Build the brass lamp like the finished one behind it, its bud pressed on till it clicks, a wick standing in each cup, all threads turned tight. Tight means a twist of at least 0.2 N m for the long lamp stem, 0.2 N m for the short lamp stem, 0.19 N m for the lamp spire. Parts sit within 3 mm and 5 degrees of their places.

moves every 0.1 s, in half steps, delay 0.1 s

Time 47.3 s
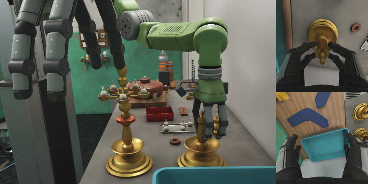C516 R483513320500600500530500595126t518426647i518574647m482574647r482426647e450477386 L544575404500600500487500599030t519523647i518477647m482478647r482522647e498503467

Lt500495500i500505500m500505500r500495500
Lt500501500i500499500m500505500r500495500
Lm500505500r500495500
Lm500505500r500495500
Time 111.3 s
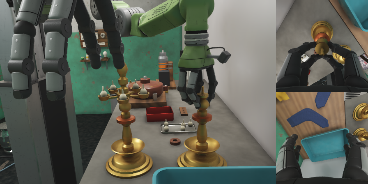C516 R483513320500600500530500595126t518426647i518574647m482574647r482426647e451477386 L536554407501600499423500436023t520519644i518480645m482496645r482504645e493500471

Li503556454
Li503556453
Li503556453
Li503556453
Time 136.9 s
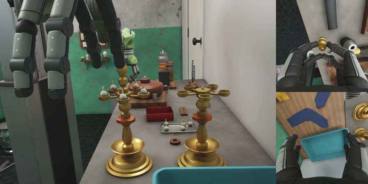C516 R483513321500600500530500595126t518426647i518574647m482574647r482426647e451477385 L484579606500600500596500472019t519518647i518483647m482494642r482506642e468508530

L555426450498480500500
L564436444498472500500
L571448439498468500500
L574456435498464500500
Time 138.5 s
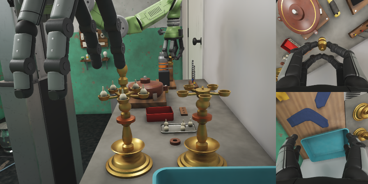C516 R483513321500600500530500595126t518426647i518574647m482574647r482426647e451477385 L542544547500600501567500574019t519518647i518483647m482494642r482506642e475503518

L543478407498448500500
L536476403498448500500
L524476399498448500500
L516478399498448500500
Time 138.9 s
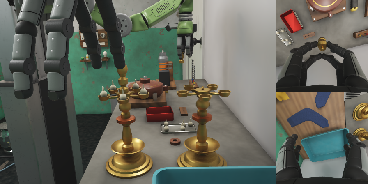C516 R483513321500600500530500595126t518426647i518574647m482574647r482426647e451477385 L552539527500600500534500594019t519518647i518483647m482494642r482506642e481503516

L508480398498448500500
L503480396498450500500
L499480396498450500500
L497482395498448500500
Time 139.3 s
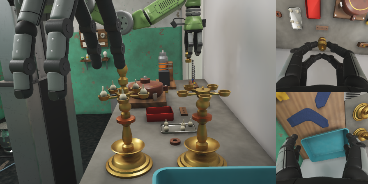C516 R483513321500600500530500595126t518426647i518574647m482574647r482426647e451477386 L555534504500600500495500600019t519518647i518483647m482494642r482506642e483500511

L492482396498448500500
L488482398498450500500
L486484397498452500500
L484482397498452500500
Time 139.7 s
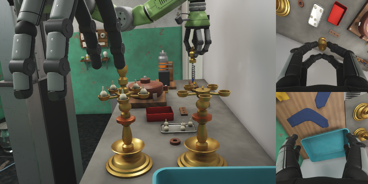C516 R483513321500600500530500595126t518426647i518574647m482574647r482426647e451477386 L553531481500600501458500591019t519518647i518483647m482494642r482506642e486496505

L482484398498454500500
L482484398498456500500
L480484398498456500500
L480484398498458500500
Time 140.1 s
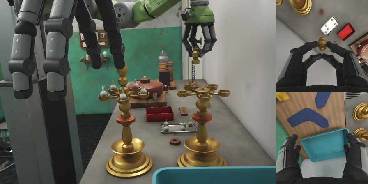C516 R483513320500600500530500595126t518426647i518574647m482574647r482426647e451477386 L550528457500600501429500571019t519518647i518483647m482494642r482506642e489493497

L480488398498460502500
L481490400498460500500
L481492404496464499500
L482494409496468499500
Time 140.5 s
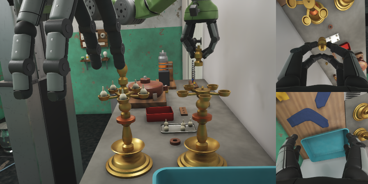C516 R483513320500600500530500595126t518426647i518574647m482574647r482426647e451477386 L545525434500600501411499545019t519518647i518483647m482494642r482506642e493490484

L484498417498472500500
L486504428498478500500
L489510443498482500500
L490516457496486499500
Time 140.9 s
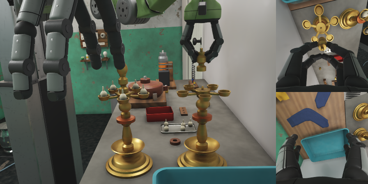C516 R483513320500600500530500595126t518426647i518574647m482574647r482426647e450477386 L541526415500600501403500525019t519518647i518483647m482494642r482506642e497490472

L495518474496490499500
L496520489498492500500
L498514500
L499508504
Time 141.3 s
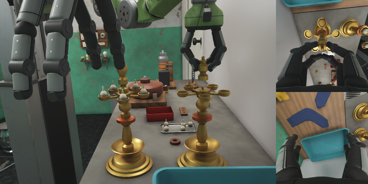C516 R483513320500600500530500595126t518426647i518574647m482574647r482426647e450477386 L540530408500600501401500516019t519518647i518483647m482494642r482506642e497494467

hold
hold
hold
hold
hold
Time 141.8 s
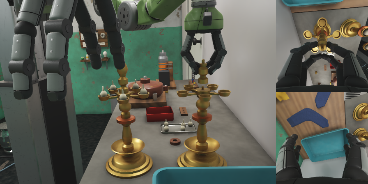C516 R483513320500600500530500595126t518426647i518574647m482574647r482426647e450477386 L540531408500600500401500516019t519518647i518483647m482494642r482506642e497495467

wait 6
L497496504
hold
hold
hold
L499506506
L498516508
L496518507
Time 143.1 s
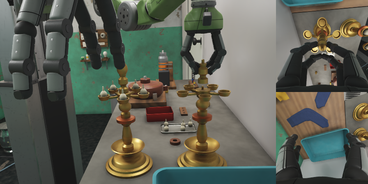C516 R483513320500600500530500595126t518426647i518574647m482574647r482426647e450477386 L540532408500600500401500516019t519518647i518483647m482494642r482506642e497496467

L499514504498506500500
L504508501498538500500
L509500498500570500500
L511500498500584500500
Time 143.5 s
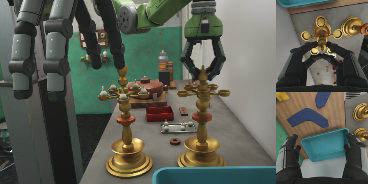C516 R483513320500600500530500595126t518426647i518574647m482574647r482426647e450477386 L541535408500600499404500528019t519518647i518482647m482494642r482506642e497498468

L509500496500588500500
L507500493500588498500
L506500493500588498500
L504498493500588500500
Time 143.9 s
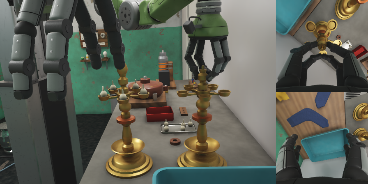C516 R483513320500600500530500595126t518426647i518574647m482574647r482426647e450477386 L543536407500600500440500580019t519517646i518482647m482494642r482506642e499494467

L502500490500588500500
L498500489498588500500
L496498489498588500500
L494500491500588500500
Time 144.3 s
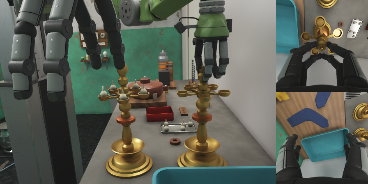C516 R483513320500600500530500595126t518426647i518574647m482574647r482426647e450477386 L544535404500600500503500600019t519517646i518482647m482494642r482506642e499491465

L492500490500588498500
L489500492500586498500
L487500493500588500500
L487500495500588500500
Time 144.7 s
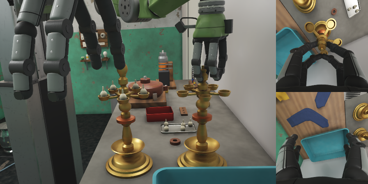C516 R483513320500600500530500595126t518426647i518574647m482574647r482426647e450477386 L543536401500600500563500577019t519517646i518482647m482494642r482506642e499488463

L484498497500588500500
L484500501500588500500
L483500503500588500500
L483498505500586500500
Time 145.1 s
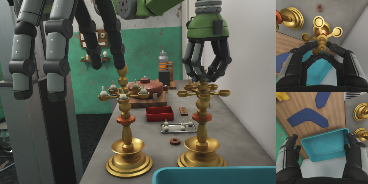C516 R483513320500600500530500595126t518426647i518574647m482574647r482426647e450477386 L540536399500600500598500521019t519517647i518482647m482494642r482506642e498486463

L482500507500588500500
L484500511500588500500
L485500513500588500500
L487500514500586500500
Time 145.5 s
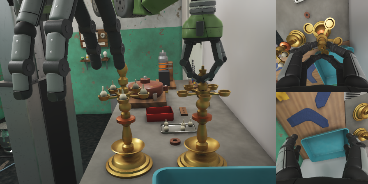C516 R483513320500600500530500595126t518426647i518574647m482574647r482426647e450477386 L537536400500600500590500456019t519517647i518482647m482494642r482506642e495484464

L489500516500586500500
L491500516500586500500
L492500519500588500500
L496500520500588500500
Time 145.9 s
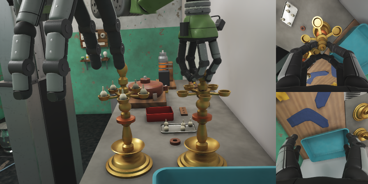C516 R483513320500600500530500595126t518426647i518574647m482574647r482426647e450477386 L535536402500600500544499410019t519518647i518482647m482494642r482506642e493483467

L498500520500586500500
L500500518500588500500
L502500519500588500500
L505500517500586500500
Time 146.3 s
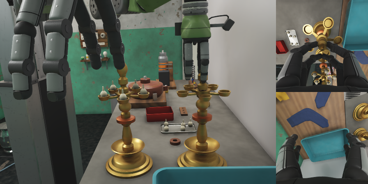C516 R483513320500600500530500595126t518426647i518574647m482574647r482426647e450477386 L535536405500600499479499402019t519518647i518483647m482494642r482506642e492481470

L507500516500586500500
L509500516500588498500
L509500514500582498500e504494501
L506500509502550500500e505498497
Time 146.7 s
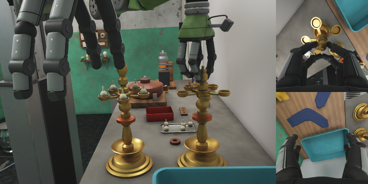C516 R483513320500600500530500595126t518426647i518574647m482574647r482426647e451477386 L536536408500600499423500436019t519518647i518483647m482494642r482506642e492478472

hold
L499500504500502500500
hold
L499498504500500500500
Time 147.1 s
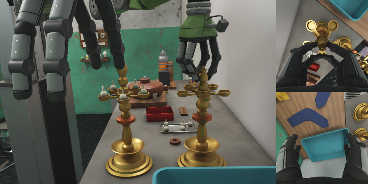C516 R483513320500600500530500595126t518426647i518574647m482574647r482426647e450477386 L537536408500600500411500455019t519518647i518483647m482494642r482506642e493478472

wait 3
Lt499487495i501518493m500506497r500494497
Lt500495498i500508498m500503499r500497499
Lt500501500i500499500m500499500r500501500
hold
Lt500501500i500498500m500498500r500502500
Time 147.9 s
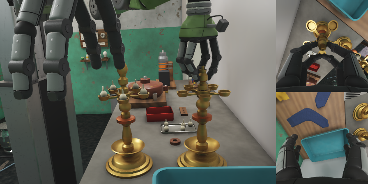C516 R483513320500600500530500595126t518426647i518574647m482574647r482426647e450477386 L537536408500600500411500455022t519520647i518481647m482493642r482508642e493478472

Lt500502500i500498500m500498500r500502500
Lt500504500i500496500m500495501r500505501
Lt500506500i500495500m500488503r500512503
Lt500504499m500487503r500513503
Lt500501500m500488503r500511503
Lr500507502
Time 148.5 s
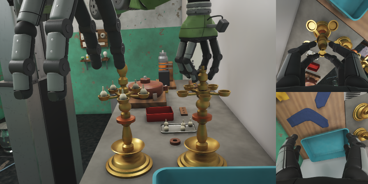C516 R483513320500600500530500595126t518426647i518574647m482574647r482426647e451477386 L537536408500600500411500455033t519526647i518476647m482483645r482517645e493478472

Lm500496501
L498498502500496500500m500498501
L494500499500462500500
L489500494500422500500m500499500r500501500
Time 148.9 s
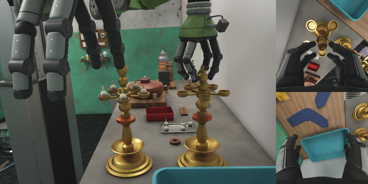C516 R483513320500600500530500595126t518426647i518574647m482574647r482426647e450477386 L537536408500600500411500454033t519525647i518475647m482476646r482524647e493478472

L487500491500400500500
L490498490500394500500
L492498488500392500500
L495498487500392500500
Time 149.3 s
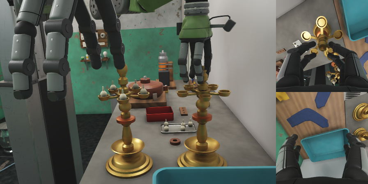C516 R483513320500600500530500595126t518426647i518574647m482574647r482426647e450477386 L535536406500600500460500408033t519525647i518475647m482476646r482524647e493482470

L499498485500394500500
L503498486500394500500
L506498489500394500500
L508498491498394500500
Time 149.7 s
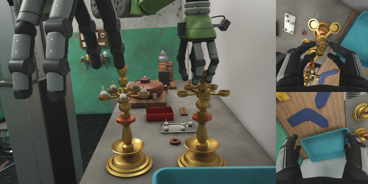C516 R483513320500600500530500595126t518426647i518574647m482574647r482426647e450477386 L535536402500600500539500408033t519525647i518475647m482476646r482525647e494485467

L509498494498394500500
L513498495500394500500
L515498499500394500500
L514498501500394500500
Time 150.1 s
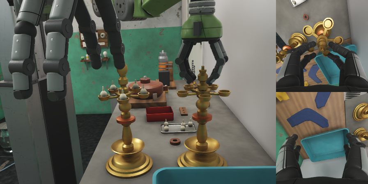C516 R483513320500600500530500595126t518426647i518574647m482574647r482426647e450477386 L538536400500600500593500464033t519525647i518475647m482476646r482525647e496487464

L513498505500392500500
L515498507500394500500
L512498511500394500500
L512496513500394500500
